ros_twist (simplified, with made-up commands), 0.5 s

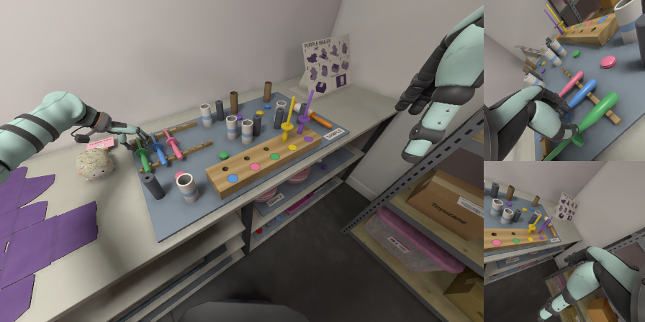R 331 -159 1206, -3 0 -100, 86 -51 -3, 81, tips 13 -10 103, 18 89 104, 3 90 105. L 607 402 902, -2 -2 -100, -58 81 0, 26, tips 13 -21 104, 18 -59 106, 4 -59 105. Base. Head 3 36. Camera 184 5 1303, 68 4 -73, 4 -100 -1

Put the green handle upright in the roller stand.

right_twist: {linear: {x: 0.000, y: 0.000, z: 0.000}, angular: {x: 0.00, y: 0.00, z: 0.00}}
right_gripper: {position: 0.081}
right_thumb: {thumb_x: 0.000, thumb_y: 0.000, thumb_z: 0.000}
right_index: {index_x: 0.000, index_y: 0.000, index_z: 0.000}
right_middle: {middle_x: 0.000, middle_y: 0.000, middle_z: 0.000}
left_twist: {linear: {x: -0.002, y: 0.002, z: -0.034}, angular: {x: 0.06, y: -0.06, z: 0.03}}
left_gripper: {position: 0.026}
left_thumb: {thumb_x: 0.000, thumb_y: 0.000, thumb_z: 0.000}
left_index: {index_x: 0.000, index_y: 0.000, index_z: 0.000}
left_middle: {middle_x: 0.000, middle_y: 0.000, middle_z: 0.000}
cmd_vel: {linear: {x: 0.000, y: 0.000}, angular: {z: 0.000}}
head: {pan: 0.00, tilt: 0.00}
